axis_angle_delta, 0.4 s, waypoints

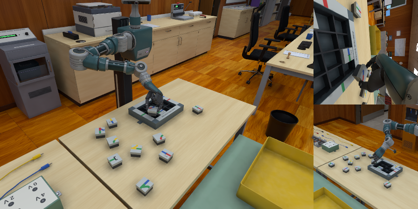R 506 -369 942, 25 -58 -78, 91 40 0, 27, tips 15 18 124, 15 74 125, 6 45 63, -10 43 56, -22 42 51. Base. Camera 1041 -1070 1515, -50 69 -53, 79 61 4

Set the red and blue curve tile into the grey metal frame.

position: 0.0 7.7 0.1; rotation: 0.01 0.01 1.00 26.0; gripper: 1.2; thumb: 0.1 1.8 -0.3; index: 0.2 -1.8 -0.4; middle: 0.0 0.0 0.0; ring: 0.0 0.0 0.0; little: 0.1 -0.1 0.1
base: 0.0 0.0 0.0
